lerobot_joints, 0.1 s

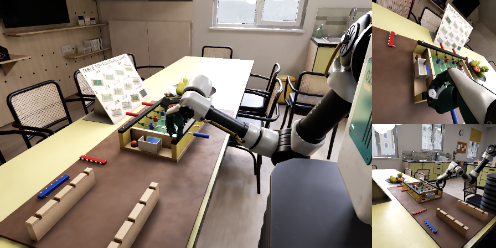R joints 12 23 109 0 -89 40, 472 -394 868, 0 0 -100, 79 -61 0, 17, tips 15 30 124, 24 62 125, 6 63 125, -10 41 64, -21 39 58. Torso joints 335. Base. Camera 206 313 1286, 27 -85 -45, -95 -31 0
{"j1.pos": 12.1, "j2.pos": 22.6, "j3.pos": 108.8, "j4.pos": -0.4, "j5.pos": -89.2, "j6.pos": 39.8, "grip.pos": 18, "thumb_x.pos": 14.9, "thumb_y.pos": 30.1, "thumb_z.pos": 124.0, "index_x.pos": 23.6, "index_y.pos": 61.7, "index_z.pos": 125.2, "middle_x.pos": 6.1, "middle_y.pos": 63.0, "middle_z.pos": 125.0, "ring_x.pos": -10.0, "ring_y.pos": 40.7, "ring_z.pos": 64.3, "little_x.pos": -21.2, "little_y.pos": 39.3, "little_z.pos": 58.5, "t1.pos": 334.9, "forward.pos": 0.0, "left.pos": 0.0, "turn_left.pos": 0.0}

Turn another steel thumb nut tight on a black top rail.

{"j1.pos": 13.1, "j2.pos": 21.1, "j3.pos": 107.8, "j4.pos": -3.3, "j5.pos": -90.6, "j6.pos": 42.0, "grip.pos": 2, "thumb_x.pos": 18.7, "thumb_y.pos": 60.8, "thumb_z.pos": 111.2, "index_x.pos": 21.0, "index_y.pos": 47.6, "index_z.pos": 120.1, "middle_x.pos": 5.5, "middle_y.pos": 49.5, "middle_z.pos": 118.9, "ring_x.pos": -10.0, "ring_y.pos": 40.7, "ring_z.pos": 61.5, "little_x.pos": -20.4, "little_y.pos": 39.3, "little_z.pos": 56.1, "t1.pos": 334.9, "forward.pos": 0.0, "left.pos": 0.0, "turn_left.pos": 0.0}
